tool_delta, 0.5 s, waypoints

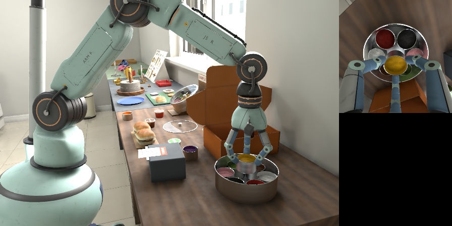R 201 348 654, -1 100 -1, -69 0 72, 49, tips 0 -33 146, 28 16 146, -28 17 146. Base. Camera 444, -2 30 95, 100 5 0

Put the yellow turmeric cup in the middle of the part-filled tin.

R499500539500500500485t500509497i489494497m512493496
